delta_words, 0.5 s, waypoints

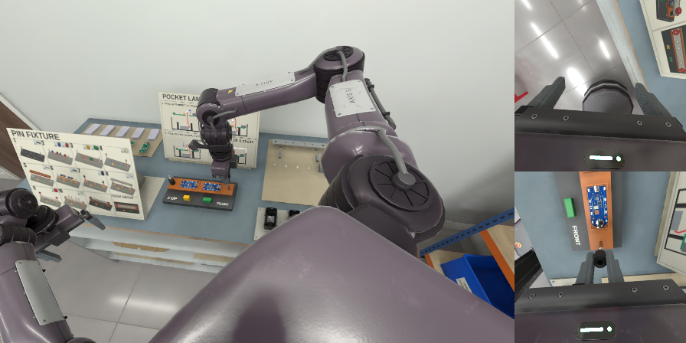R -106 564 411, 0 100 0, 13 0 99, 18. L -514 574 192, 0 100 0, 65 0 76, 110. Base. Head -49 52. Camera 680, 0 79 62, 100 0 0

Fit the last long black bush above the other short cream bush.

R down 14 tipaway 0 close 18 L right 0 tipaway 0 B500500500
